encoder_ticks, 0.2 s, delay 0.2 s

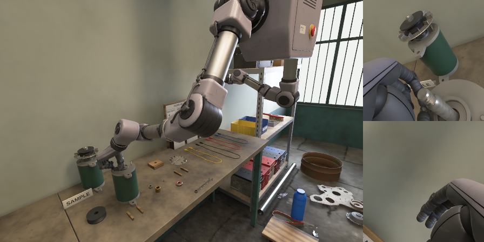R joints -4 11 124 39 -35 -23, 543 -221 428, 71 29 -65, 60 24 76, 36, tips 15 22 124, 23 73 126, 5 73 125, -11 40 66, -27 38 59. L joints -13 35 86 9 -44 45, 397 549 154, 0 0 -100, -84 -55 0, 0, tips 15 -36 108, 22 -56 109, 5 -44 74, -11 -40 65, -27 -37 59. Torso joints 713. Base. Camera -305 738 556, 74 -61 -29, -65 -76 -6
2000,2177,3455,2496,1648,1786,36,15,22,124,23,73,126,5,73,125,-11,40,66,-27,38,59,1904,2443,3023,2153,1550,2556,0,15,-36,108,22,-56,109,5,-44,74,-11,-40,65,-27,-37,59,713,0,0,2048

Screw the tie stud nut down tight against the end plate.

2000,2178,3455,2497,1648,1785,36,15,21,124,23,73,126,5,73,125,-12,40,65,-27,38,59,1898,2470,3020,2264,1600,2400,0,16,-40,107,22,-53,107,5,-44,72,-11,-40,63,-27,-38,57,713,0,0,2048
